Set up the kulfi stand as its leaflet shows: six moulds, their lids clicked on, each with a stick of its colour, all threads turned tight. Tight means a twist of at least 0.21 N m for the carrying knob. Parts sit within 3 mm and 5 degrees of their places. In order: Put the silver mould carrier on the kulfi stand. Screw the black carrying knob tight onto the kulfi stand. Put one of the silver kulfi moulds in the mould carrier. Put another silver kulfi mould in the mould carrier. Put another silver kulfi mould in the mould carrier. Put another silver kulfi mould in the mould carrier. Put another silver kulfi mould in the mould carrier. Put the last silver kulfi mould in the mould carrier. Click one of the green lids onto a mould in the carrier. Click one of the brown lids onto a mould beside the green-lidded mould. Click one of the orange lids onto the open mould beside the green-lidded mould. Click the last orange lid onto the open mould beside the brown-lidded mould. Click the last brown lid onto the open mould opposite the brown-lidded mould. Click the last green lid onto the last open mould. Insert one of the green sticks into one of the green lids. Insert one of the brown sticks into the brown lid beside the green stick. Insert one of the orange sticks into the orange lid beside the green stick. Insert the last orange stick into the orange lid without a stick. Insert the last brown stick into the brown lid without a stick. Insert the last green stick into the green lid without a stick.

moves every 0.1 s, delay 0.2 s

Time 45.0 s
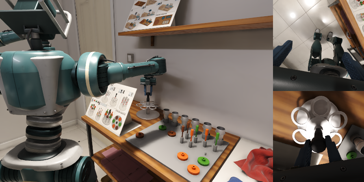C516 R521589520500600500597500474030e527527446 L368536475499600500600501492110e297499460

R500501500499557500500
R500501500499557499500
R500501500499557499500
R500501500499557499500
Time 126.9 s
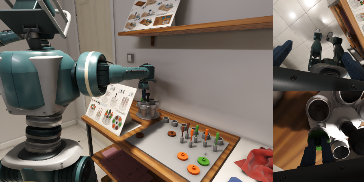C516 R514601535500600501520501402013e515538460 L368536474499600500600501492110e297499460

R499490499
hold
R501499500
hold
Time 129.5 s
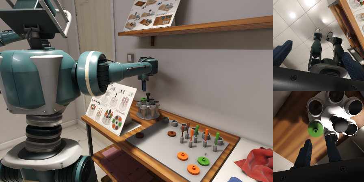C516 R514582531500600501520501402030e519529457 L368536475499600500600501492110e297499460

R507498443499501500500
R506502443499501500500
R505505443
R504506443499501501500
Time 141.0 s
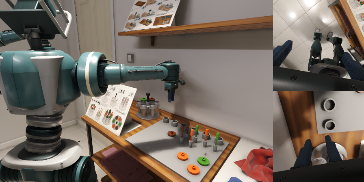C516 R559592492500600501439501421030e539531419 L368536475499600500600501492110e297499460

R505501444500495500500
R503501444499495500500e497500447 Le500500500
R502501445499494500500
R500501445499494501500
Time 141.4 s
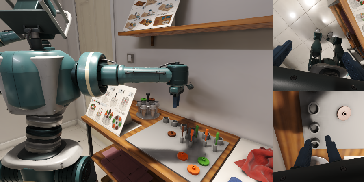C516 R561592469500600501446501416030e540530396 L368536475499600500600501492110e297499460

R499501444499494501500
R497502444500495501500e483499450
R496504444500495500500e479501451
R496506445500494500500e476501455
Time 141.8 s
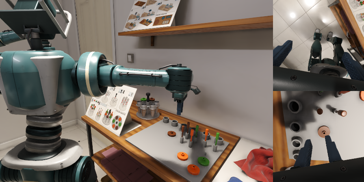C516 R560593445500600500454500411030e536529375 L368536475499600500600501492110e297499460

R495509446499494500500e474499458
R494514448499495501500e473499462
R494521450500495501500e473499467
R495529456500495500500e477501474
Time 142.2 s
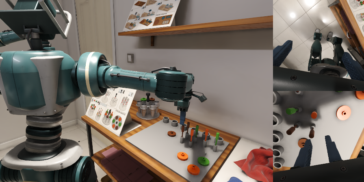C516 R558595422500600500461501408030e525529355 L368536475499600500600501492110e297499460

R495535465e483505483 Le500500500
R497533479499498500500e492508493
R499527491
R500515498
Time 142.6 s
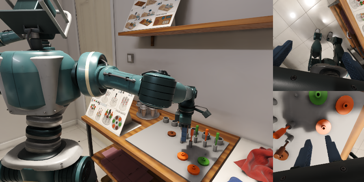C516 R555607403500600500467500406030e514530344 L368536475499600500600501492110e297499460

hold
hold
hold
R500500500
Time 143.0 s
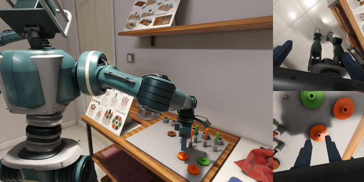C516 R554614401500600500468500405030e514532344 L368536475499600500600501492110e297499460

R500507500501500500500
R499518499e505495504
R500523499e509495509
R500522499
R500515500501500500500
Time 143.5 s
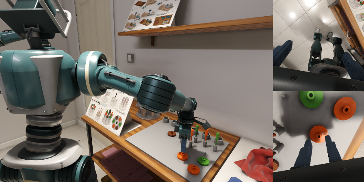C516 R554618401500600501468501405030e515532345 L368536475499600500600501492110e297499460

hold
R500501500
hold
hold
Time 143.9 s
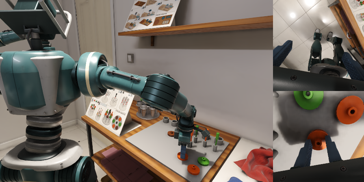C516 R554624401500600501468501405030e517532347 L368536475499600500600501492110e297499460

R500500500500500500470
hold
hold
hold
hold
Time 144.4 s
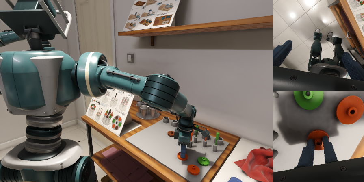C516 R554624401500600501468501405016e517532347 L368536475499600500600501492110e297499460

hold
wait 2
R500487501
R499472503
R497460508e495488495 Le499500500
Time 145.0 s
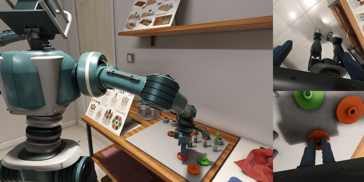C516 R554624401500600501468501405014e517532347 L368536475499600500600501492110e297499460

R494455515500499500500e497489498
R492456525500498500500e504489505
R489461534500498501500e511493512
R486468541499498501500e517497518
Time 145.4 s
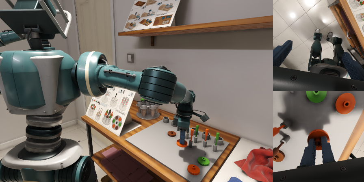C516 R553607405500600501469501405014e515527345 L368536475499600500600501492110e297499460

R484475545499497500500e521500524
R483482549500497500500e524502530
R482487550500497500500e525502536
R481491551500497500500e525505541
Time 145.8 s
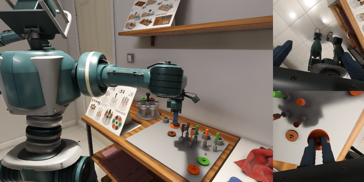C516 R547594423500600500473500404014e522525352 L368536475499600500600501492110e297499460

R479495551500497500500
R479496551501497500500
R479497550501497500500
R478497550500497500500
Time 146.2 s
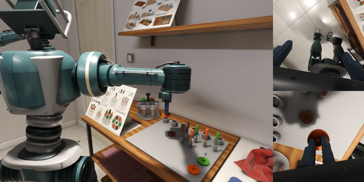C516 R540590445500600500477500403014e533527368 L368536475499600500600501492110e297499460

R478497550500497500500
R478497550500496500500
R477497550501496500500
R476497549500497500500
